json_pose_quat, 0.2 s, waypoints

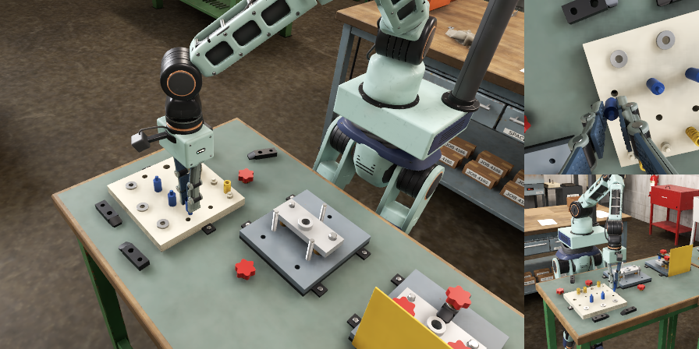R 568 -93 947, 0 0 -100, -2 -100 0, 17. Base. Camera 907 434 1543, -55 -53 -65, -73 68 7
{"arm": {"position": [0.568, -0.093, 0.947], "rotation": [0.000, -1.000, 0.008, 0.001], "gripper": 0.017}, "base": [0.000, 0.000, 0.000]}

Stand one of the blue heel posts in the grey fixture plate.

{"arm": {"position": [0.548, -0.063, 0.965], "rotation": [0.000, -1.000, 0.008, 0.002], "gripper": 0.000}}
